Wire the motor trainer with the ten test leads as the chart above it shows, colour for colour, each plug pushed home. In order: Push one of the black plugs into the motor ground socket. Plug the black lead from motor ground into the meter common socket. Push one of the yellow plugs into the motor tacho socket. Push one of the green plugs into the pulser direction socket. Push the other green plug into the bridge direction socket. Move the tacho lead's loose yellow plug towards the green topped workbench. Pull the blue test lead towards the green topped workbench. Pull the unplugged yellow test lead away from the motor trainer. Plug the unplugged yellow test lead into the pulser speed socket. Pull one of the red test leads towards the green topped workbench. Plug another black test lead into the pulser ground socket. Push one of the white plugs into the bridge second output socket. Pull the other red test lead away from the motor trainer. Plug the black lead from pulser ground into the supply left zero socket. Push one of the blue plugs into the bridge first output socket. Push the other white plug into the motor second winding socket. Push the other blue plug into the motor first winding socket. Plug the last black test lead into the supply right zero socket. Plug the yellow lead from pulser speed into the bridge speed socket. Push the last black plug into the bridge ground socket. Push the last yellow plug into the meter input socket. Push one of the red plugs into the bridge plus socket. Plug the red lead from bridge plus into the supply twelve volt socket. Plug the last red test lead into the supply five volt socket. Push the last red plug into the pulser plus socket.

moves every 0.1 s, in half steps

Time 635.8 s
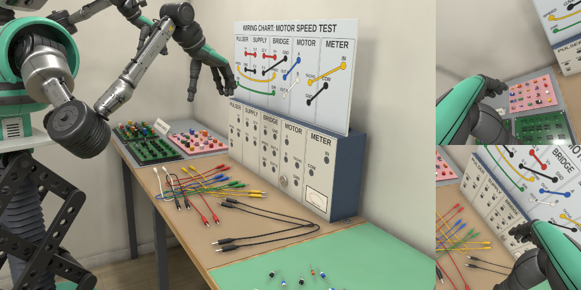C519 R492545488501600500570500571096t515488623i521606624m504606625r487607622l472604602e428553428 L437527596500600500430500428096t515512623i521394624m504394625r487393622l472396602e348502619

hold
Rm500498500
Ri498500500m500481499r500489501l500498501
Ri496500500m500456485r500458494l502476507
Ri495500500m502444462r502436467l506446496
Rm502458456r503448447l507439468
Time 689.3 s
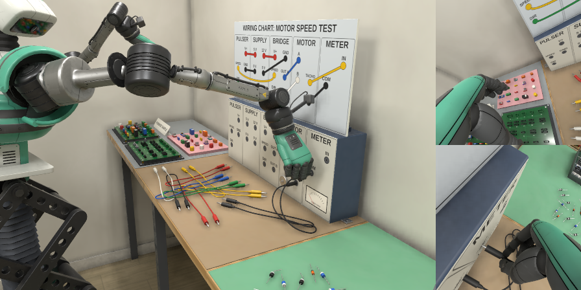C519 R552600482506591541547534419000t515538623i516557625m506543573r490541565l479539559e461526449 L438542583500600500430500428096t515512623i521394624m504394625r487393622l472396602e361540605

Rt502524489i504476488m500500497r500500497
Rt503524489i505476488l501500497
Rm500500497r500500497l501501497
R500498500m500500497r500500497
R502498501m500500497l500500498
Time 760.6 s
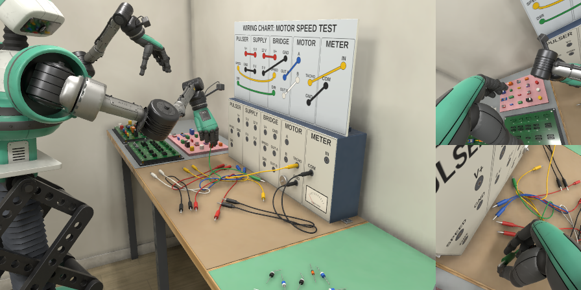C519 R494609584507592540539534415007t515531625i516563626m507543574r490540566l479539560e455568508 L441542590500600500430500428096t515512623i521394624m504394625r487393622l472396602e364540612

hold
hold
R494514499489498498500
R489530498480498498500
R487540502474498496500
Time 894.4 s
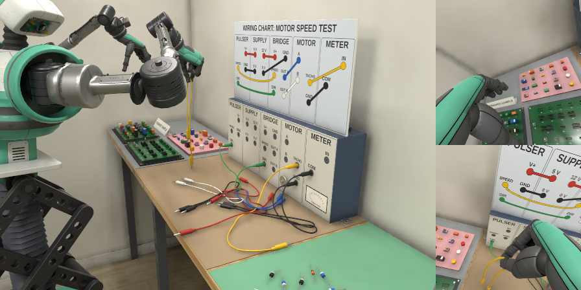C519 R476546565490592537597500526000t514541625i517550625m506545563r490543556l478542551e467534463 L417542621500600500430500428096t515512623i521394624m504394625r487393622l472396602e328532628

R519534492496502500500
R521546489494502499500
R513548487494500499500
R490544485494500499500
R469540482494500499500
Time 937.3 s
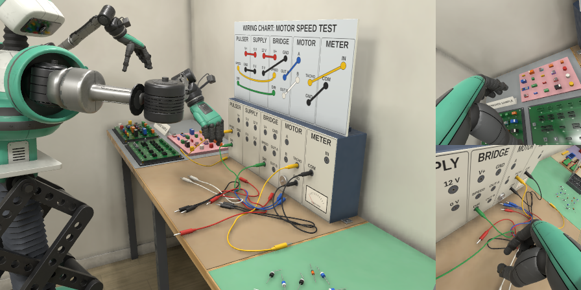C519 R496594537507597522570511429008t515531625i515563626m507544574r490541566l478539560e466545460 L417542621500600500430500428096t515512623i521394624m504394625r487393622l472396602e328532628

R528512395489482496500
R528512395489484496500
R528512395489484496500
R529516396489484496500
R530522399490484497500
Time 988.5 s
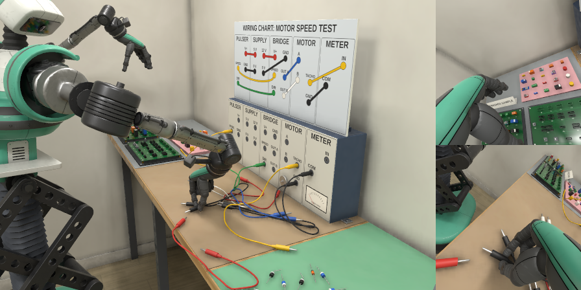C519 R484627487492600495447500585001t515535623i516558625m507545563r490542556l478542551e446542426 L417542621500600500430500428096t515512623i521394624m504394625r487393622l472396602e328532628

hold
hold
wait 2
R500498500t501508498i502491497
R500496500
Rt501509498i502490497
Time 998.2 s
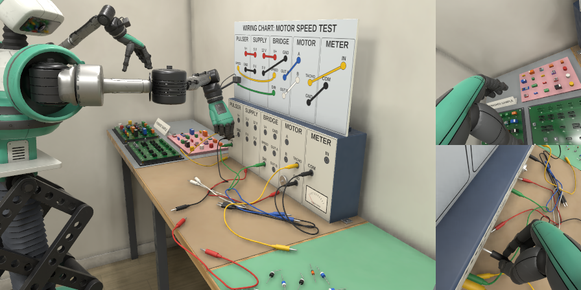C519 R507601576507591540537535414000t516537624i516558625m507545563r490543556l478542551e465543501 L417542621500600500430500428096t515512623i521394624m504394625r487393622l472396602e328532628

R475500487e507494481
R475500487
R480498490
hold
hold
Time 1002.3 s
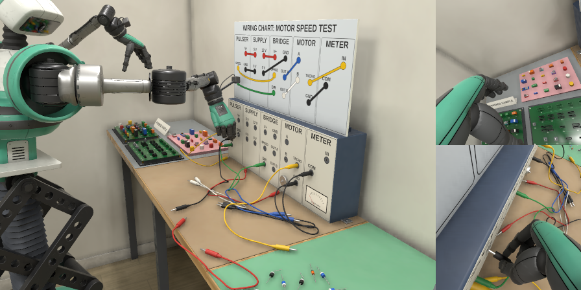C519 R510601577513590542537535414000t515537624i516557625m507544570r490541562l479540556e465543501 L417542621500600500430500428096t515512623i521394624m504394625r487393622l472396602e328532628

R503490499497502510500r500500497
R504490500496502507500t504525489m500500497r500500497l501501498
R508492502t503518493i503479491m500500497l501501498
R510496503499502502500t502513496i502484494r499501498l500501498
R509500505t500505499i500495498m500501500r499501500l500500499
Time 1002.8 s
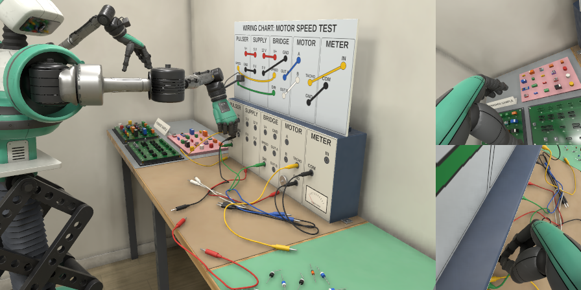C519 R511600577509591539534534413000t516542622i518551624m507544565r490541558l479541553e463542505 L417542621500600500430500428096t515512623i521394624m504394625r487393622l472396602e328532628

R507500504t500501500i499499500m500500502r500500501l500499501
R507500504t500500502i499506502m499500509r500498508l501498507
hold
Rt500502501
R500500500t501503499i501496499l500500501
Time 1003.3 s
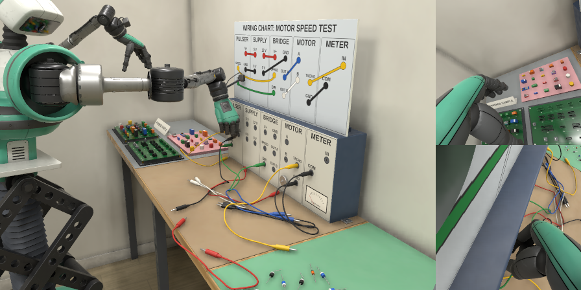C519 R513599578509591539534534412000t515542624i516557626m506544574r490540565l479539559e463542506 L417542621500600500430500428096t515512623i521394624m504394625r487393622l472396602e328532628

R490490494500498500500t500501499i500497499m500500499r500500499l500500499
R475480487500496500500t500499500i500499500m500500498r500500498
R462476482500494500500t500494500i499504500m500500499r500500499
R452482476500494500500t500489500i499509500r500500501
R452488476500494500500i499507500m500500501l500500501
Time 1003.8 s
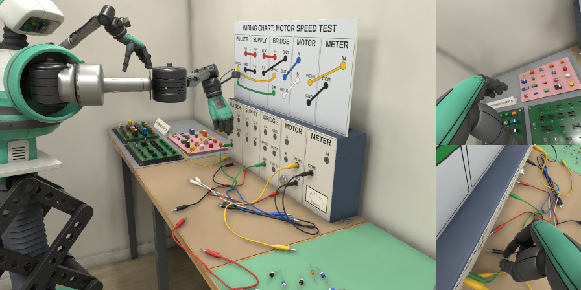C519 R507596576508591540537534413000t515539624i516557625m506544573r490540564l479539558e466541498 L418542621500600500430500428096t515512623i521394624m504394625r487393622l472396602e328532628

R457494479500494500500m500500501
R471496485
hold
hold
hold
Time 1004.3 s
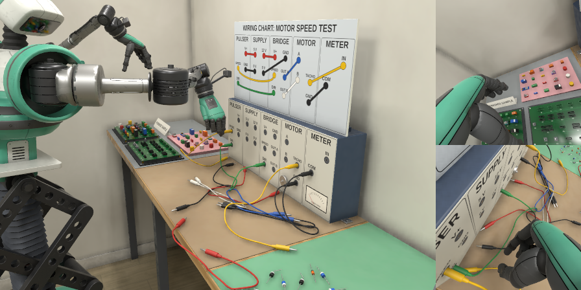C519 R500595572507591540539534415007t515531624i515562625m506544574r490540566l478539559e467541493 L417542621500600500430500428096t515512623i521394624m504394625r487393622l472396602e328532628

hold
Rm500500501
R499498502
hold
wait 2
R502516497496496500500
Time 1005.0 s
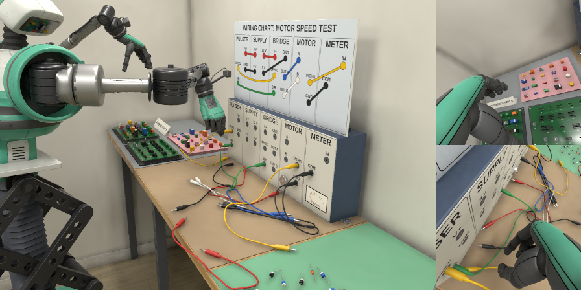C519 R500595572507591540539534415007t515531624i515562625m506544575r490540566l478539559e467541493 L417542621500600500430500428096t515512623i521394624m504394625r487393622l472396602e328532628

R507534492489490498500
R508544491482484494500
R510542492479480492500e496504519
R508540495477478491500
R509540493476478490500
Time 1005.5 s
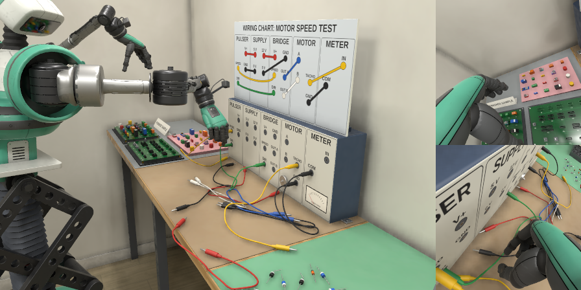C519 R502604570506596529550522416007t515531624i515562625m506544575r490540566l478539559e466543497 L417542621500600500430500428096t515512623i521394624m504394625r487393622l472396602e328532628

R505542491476478490500
R505542491478480489500
R507540492485484491500
R507538492489488491500
R503524495
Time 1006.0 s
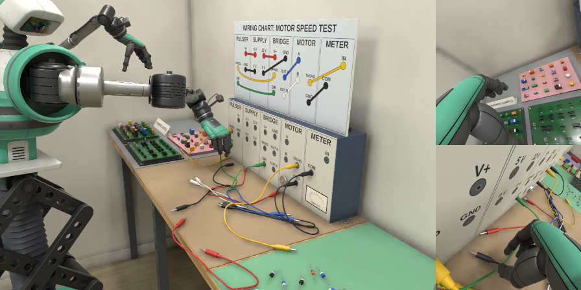C519 R504615567511599512566501425007t515531624i515562625m506544575r490540566l478539559e464547501 L417542621500600500430500428096t515512623i521394624m504394625r487393622l472396602e328532628

R501508498
R500498500500500500500
hold
R501500503
R511514509500498500500
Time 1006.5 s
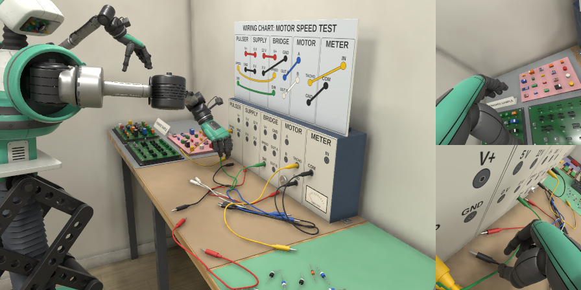C519 R504617567512599511566500425007t515531624i515562625m506544575r490540566l478539559e464547501 L417542621500600500430500428096t515512623i521394624m504394625r487393622l472396602e328532628

R520528517500494500500
R520538517
R513540513500496500500
R506534506e492510514
R500524500
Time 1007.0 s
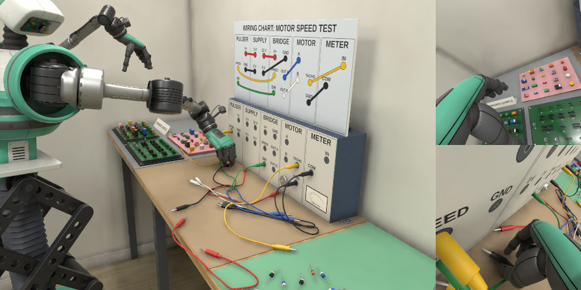C519 R508626570511599511569500428007t515531624i515562625m506544575r490540566l478539559e461552507 L417542621500600500430500428096t515512623i521394624m504394625r487393622l472396602e328532628

R501512498
hold
hold
Rt501503500i500498500m500500499
Rt501507498i501493498m500500497r500501498l501500498
R500502500t501510497i501490497r500500497
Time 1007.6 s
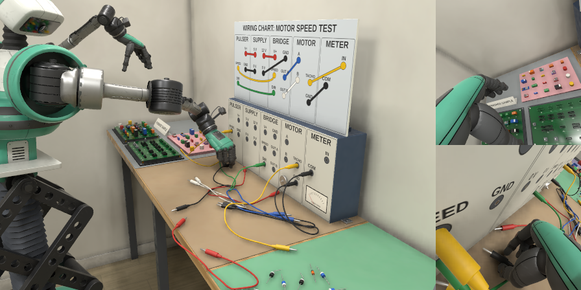C519 R508627570511599511569500428005t515532624i516560625m506544574r490540565l478539559e461552507 L417542621500600500430500428096t515512623i521394624m504394625r487393622l472396602e328532628

Rt501509498m500500497r500500497l501500497
Rt500504499i500497499m500500497r500500497
Rm500500497r500500497l501500498
Rt501504499m500500497r500500497l500500498
Rm500500497r500500497l500500498
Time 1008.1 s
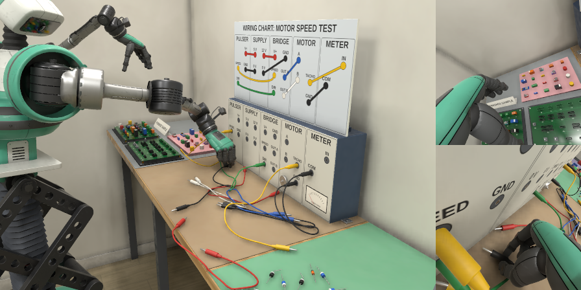C519 R508627570511599511569500428001t515535623i516558624m506544569r490540561l479539555e461552507 L417542621500600500430500428096t515512623i521394624m504394625r487393622l472396602e328532628

Rm500500497l500500498
Ri501496499m500500497r500501498l500501498
Rm500500497
Rl500501499
Rm500500498r500501499l500501499
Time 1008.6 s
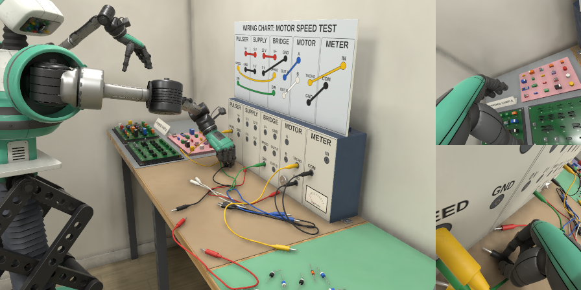C519 R508627570511599511569500428001t515535623i516558624m506544565r490541558l478540553e461552507 L417542621500600500430500428096t515512623i521394624m504394625r487393622l472396602e328532628

Ri500496499
Rr500501499
Rr499501499
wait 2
Rt501506499i501495499r500501499
R500498500i501494498l500500499
Rt501507498m500501499
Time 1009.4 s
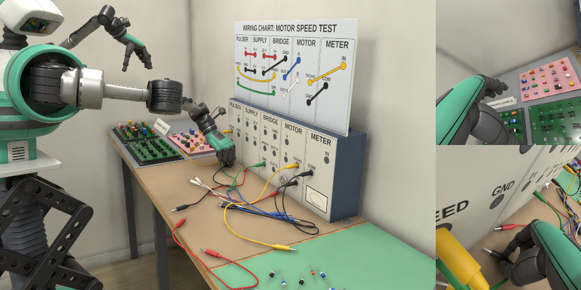C519 R508627570511599511569500428001t515535624i516558625m506544563r490543556l478541552e461552507 L417542621500600500430500428096t515512623i521394624m504394625r487393622l472396602e328532628

R500496500t500506499
R500494500t500503500i500498500m500500501r500500501l501500501
R500490500t500502500m500499503r500499502l501500502
R500486500m500499504r500499503l501499503
R500480500t500503499i500496499r500499503
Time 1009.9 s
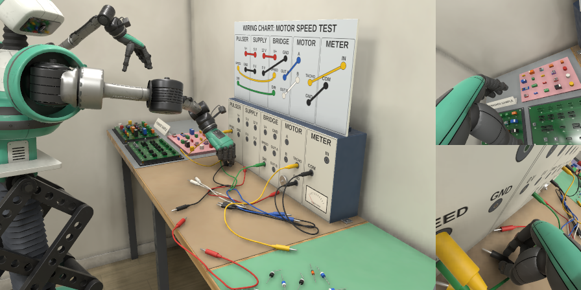C519 R508625570512599511569500428001t515535624i516559625m506544565r490542557l478541552e461551506 L417542621500600500430500428096t515512623i521394624m504394625r487393622l472396602e328532628

R498472499m500500502
R494464499503504502500
R491460499509512505500
R487460502514520508500
R486460501517524510500
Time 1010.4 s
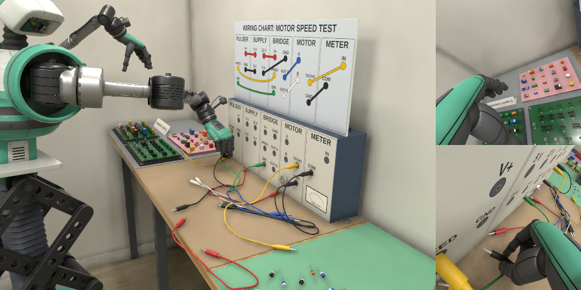C519 R506616571510598516563506423001t515535624i516558625m506544567r490541560l479540554e463548504 L417542621500600500430500428096t515512623i521394624m504394625r487393622l472396602e328532628

R484460500521526512500
R483460497521526512500e510482476
R482460499522526511500
R484460500521526508500
R484462500519524507500
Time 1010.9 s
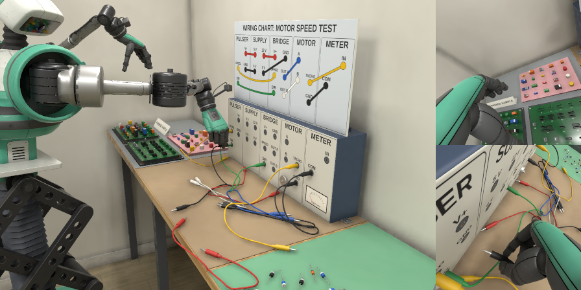C519 R502606571507594532543527414001t515535624i516558625m506544567r490541560l479540554e466544498 L417542621500600500430500428096t515512623i521394624m504394625r487393622l472396602e328532628

R484462500515518506500
R486466501510512503500
R490478501
hold
hold
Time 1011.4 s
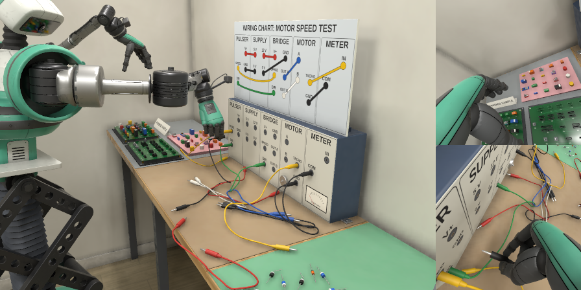C519 R499600572508592539534534412001t514535624i516558625m506544567r490541560l479540554e466543495 L417542621500600500430500428096t515512623i521394624m504394625r487393622l472396602e328532628

hold
R502500501t502505499i501495499
R505500503i501494498
R507500504t502506498m500500499r500501499l500500499
R505500503
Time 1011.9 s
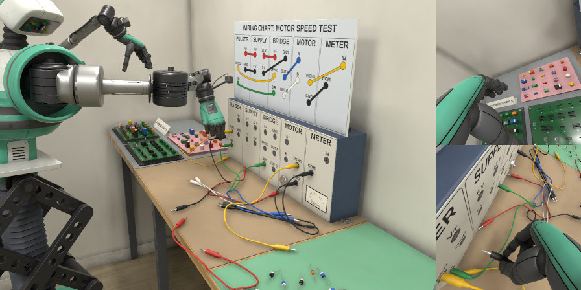C519 R500600572508592539534534412001t515535624i516558625m507544567r490542559l478540554e466543495 L417542621500600500430500428096t515512623i521394624m504394625r487393622l472396602e328532628

R503498502
Rt501506499m500500499r500500499
R501498498
hold
R503500499
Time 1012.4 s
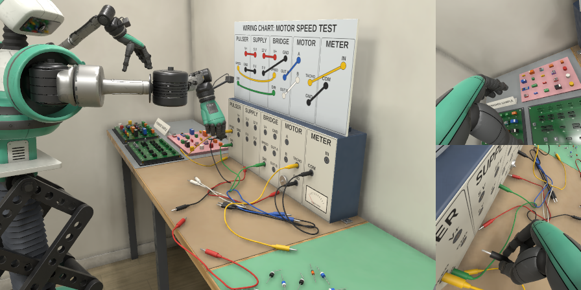C519 R500600572508592539534534412001t515535624i516558625m507544566r490542558l478540553e466543496 L417542621500600500430500428096t515512623i521394624m504394625r487393622l472396602e328532628

R513500505
R528500512502502501500
R533500515
R530502516
R523500512
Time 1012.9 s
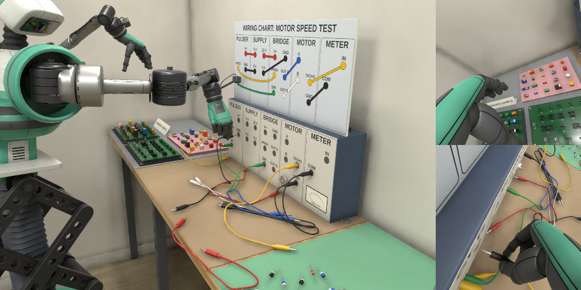C519 R507600575507592539533535412001t515535624i516558625m507544566r490542558l478540553e465543500 L417542621500600500430500428096t515512623i521394624m504394625r487393622l472396602e328532628

R516498508
R510498503
hold
hold
hold
R500500500499504502500t502510497i501491497l500501499
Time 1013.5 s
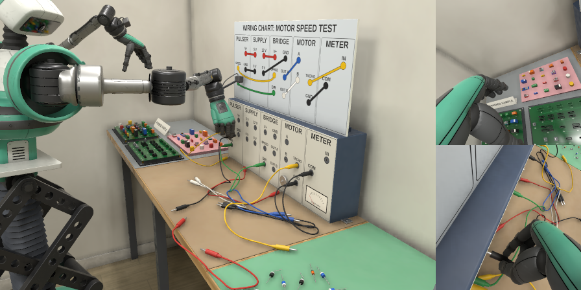C519 R509600576507592539533535412001t515535624i516558625m507544566r490542558l478540553e464543502 L417542621500600500430500428096t515512623i521394624m504394625r487393622l472396602e328532628

R500498500499506502500t502512496i502489496m500500498r500501499
R501498503499508502500t502513496i502488496m500501498r500501498l500501499
R503498502499508502500m500501498l500501499
R505500503
R507500504t503512496m500500499
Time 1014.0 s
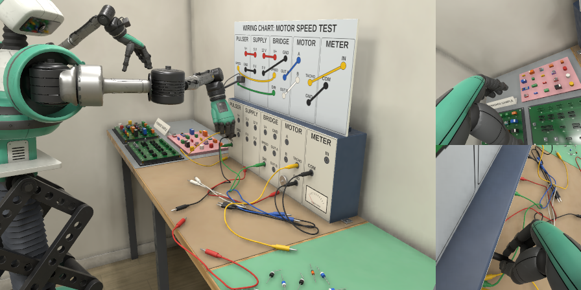C519 R509600576508592538527535410000t514537624i516558625m507545564r490543557l478542551e463543505 L417542621500600500430500428096t515512623i521394624m504394625r487393622l472396602e328532628

R510500503t504513495i502486495
R511498504500500500500t505516494i503483494
R513498505t505518493i503481492
R512500507t506520492i504477490
R507504504t506522491i505475489
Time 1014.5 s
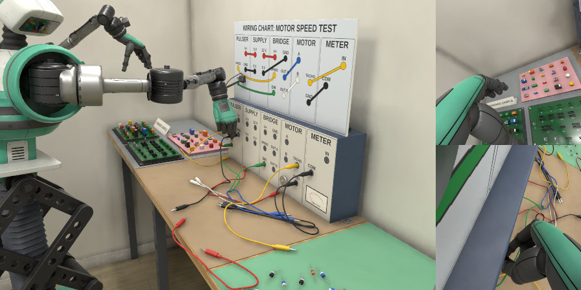C519 R511600577508592538527535410000t513538623i516558625m507545563r490543556l478542551e462543507 L417542620500600500430500428096t515512623i521394624m504394625r487393622l472396602e328532628

R502504504t507525489i506473487
hold
hold
Ri505474487
hold
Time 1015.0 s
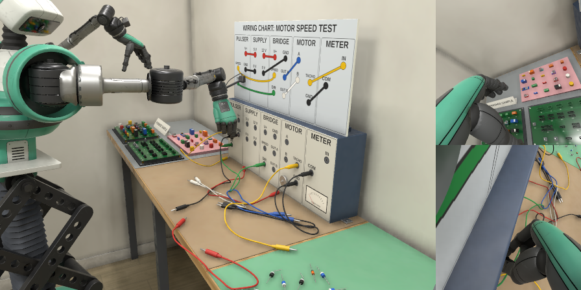C519 R511600577508592538527535410000t513538623i516558625m507545563r490543556l478542551e462543508 L417542620500600500430500428096t515512623i521394624m504394625r487393622l472396602e328532628

hold
Rt507523490i505475488
R503504502t503512496i502487495
R502504501500498500500t499500500i501500500
R497504498502490497500t500499500i500501500
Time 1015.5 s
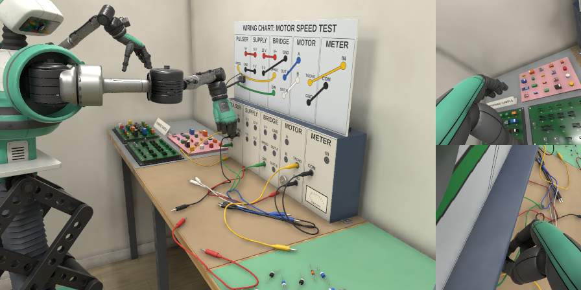C519 R511600577508592538527535410000t513537624i516559625m507545563r490543556l478542551e462543507 L417542620500600500430500428096t515512623i521394624m504394625r487393622l472396602e328532628

R492504498501484494500t500498500i500501500e510494471
R488504493501480494500i499501500
R485500494503480495500
R486500492503482495500
R491498495502486497500
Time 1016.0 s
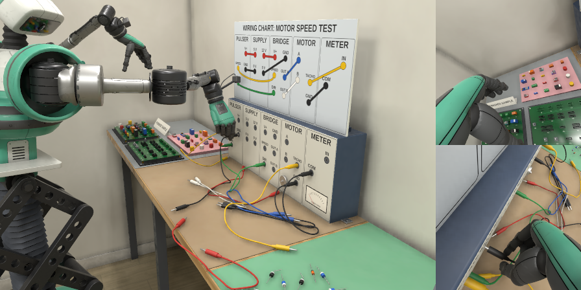C519 R508601576506591541543535416003t513535624i515561626m507545563r490543556l478542551e465543499 L417542621500600500430500428096t515512623i521394624m504394625r487393622l472396602e328532628

R495500497t500499500m500500502r500499502l500499501
R498500499t501498500m500498504l501498503
Rm500497506r500498506l501498505
R500498500501500498500t501499501m500499507r500500504
Rt501499501r500499503l500500502
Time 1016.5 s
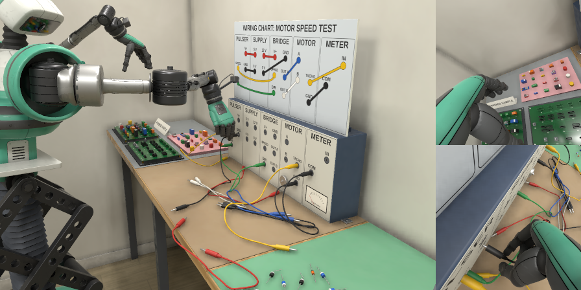C519 R508601576506591541546534418003t514533624i515561626m507542569r490541561l478540556e466543498 L417542621500600500430500428096t515512623i521394624m504394625r487393622l472396602e328532628

Rm500500503r500500502l500500502
Rt501503500i501496500m499501504r500499504l501499503
Rt500506500i501494500l501499503
Ri501494500
R501500498t500505500
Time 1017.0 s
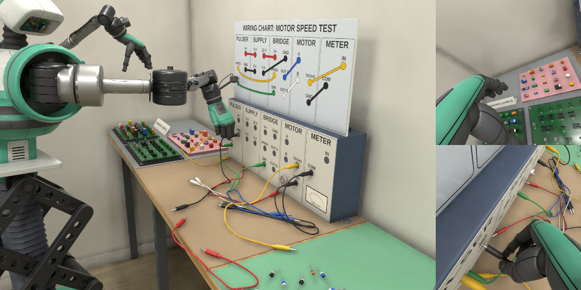C519 R508601576506591542546534418000t515536625i516557626m506544574r490540565l479539559e466543497 L417542621500600500430500428096t515512623i521394624m504394625r487393622l472396602e328532628

Rt500501499i500497499
Rt501511496i502487495m500500498r500500499l500500499
R502498501t502523491i504476490m500500497r500500497l500500497
R505498503t504530486i506470485l501500497
R508496507t504529487m501500497r500500497
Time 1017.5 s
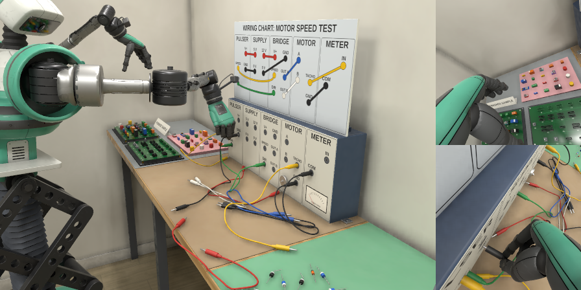C519 R508601576506591541546534418000t514540624i516555626m506544572r490540563l479539557e466543498 L417542621500600500430500428096t515512623i521394624m504394625r487393622l472396602e328532628

R511496509500500500500m501500497r500500497l501501497
R514494511m500500497
R518494513m500500497r500500497
R520494514m500500497r500500497l500500498
R520496514
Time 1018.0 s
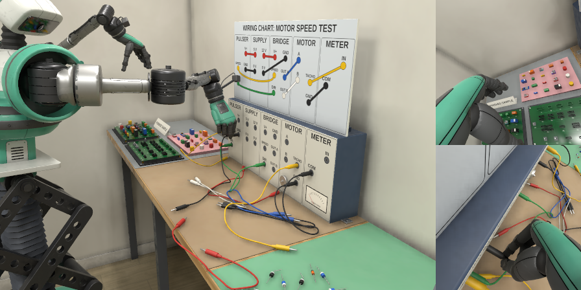C519 R510600577506591541545534418000t513541624i516556626m506544567r491540559l479540554e465543501 L417542620500600500430501428096t515512623i521394624m504394625r487393622l472396602e328532628

R516496512m500500497r499501498l500501498
R514496511
R514496511
Rm500501498r500501499l500501499
hold
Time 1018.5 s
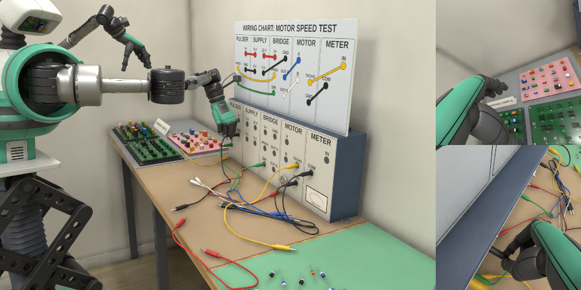C519 R510600577505591540545534417000t513541624i516557626m507544564r490541557l479541552e464543502 L417542620500600500430501428096t515512623i521394624m504394625r487393622l472396602e328532628

hold
Rm500500499r500501499
hold
hold
hold
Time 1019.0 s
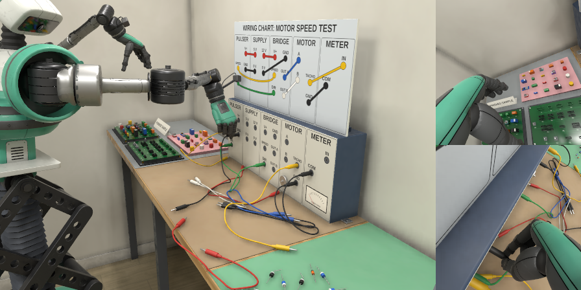C519 R510600577505591540545534417000t512541623i516557626m507545563r490543556l478542551e464543502 L417542620500600500430501428096t515512623i521394624m504394625r487393622l472396602e328532628

hold
hold
R509496505t506524489i506470486
R501498498t504513494i503481492m500500502r500499502l500499501
R498498496t503498499i501498497m500500505r500498507l501498506
R494498494t502490501i500506499m500499510r500498509l501498507
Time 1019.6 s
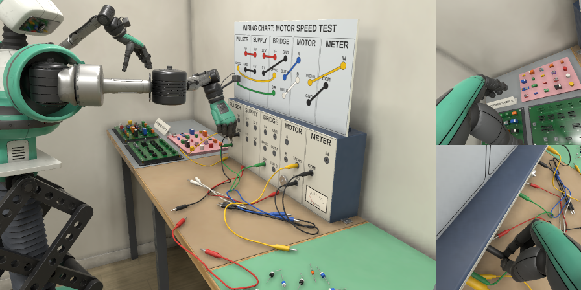C519 R509600577506591541545534418000t514540623i516556626m507545565r490541559l478540553e465543499 L418542621500600500430500428096t515512623i521394624m504394625r487393622l472396602e328532628

R491492492t501490501i499507499l500499506
R488486488t500491501i499507500r500500504l500500504
R488480486t500496500i499503500l500500502
R485476482t500499500m500499501
R476474481497492501500t500501500i500499500
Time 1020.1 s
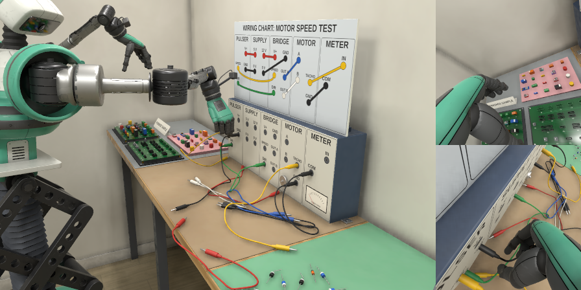C519 R507596574506591542546534418009t515530624i515564625m507544573r490540566l479539560e466542495 L417542621500600500430500428096t515512623i521394624m504394625r487393622l472396602e328532628

R467476478496484500500e508484467
R464484474494472499500e508484458
R468494467491462499500
R476512458488454497500
R482522452488450497500
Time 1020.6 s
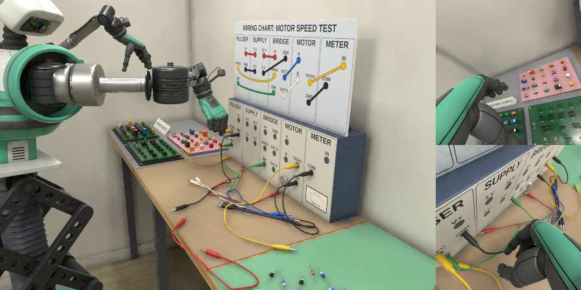C519 R499594566498593536566528431007t515531624i515563625m507543574r490540566l479539560e468539484 L417542621500600500430500428096t515512623i521394624m504394625r487393622l472396602e328532628

R483530446487448495500
R483528446487446495500
R482528448488446493500
R481528449491446492500
R480528448492446490500
